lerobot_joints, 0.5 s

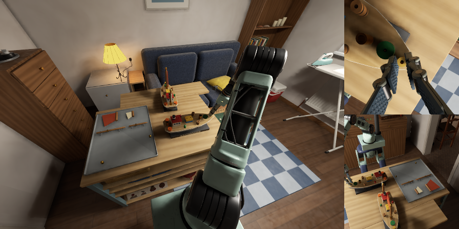R joints 42 44 0 84 19 54 -98, 507 -327 946, 18 20 -96, 70 -72 -2, 16. Torso joints 394. Base. Head -16 45. Camera -2 113 1533, 68 -19 -71, -27 -96 0
{"j1.pos": 42.2, "j2.pos": 44.1, "j3.pos": 0.5, "j4.pos": 83.8, "j5.pos": 19.1, "j6.pos": 53.6, "j7.pos": -97.7, "grip.pos": 11, "t1.pos": 394.3, "forward.pos": 0.0, "left.pos": 0.0, "turn_left.pos": 0.0, "pan.pos": -15.9, "tilt.pos": 45.0}

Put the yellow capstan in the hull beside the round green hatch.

{"j1.pos": 42.3, "j2.pos": 44.5, "j3.pos": 0.6, "j4.pos": 84.0, "j5.pos": 19.2, "j6.pos": 52.9, "j7.pos": -97.9, "grip.pos": 0, "t1.pos": 394.3, "forward.pos": -0.1, "left.pos": 0.0, "turn_left.pos": 0.0, "pan.pos": -15.8, "tilt.pos": 44.9}
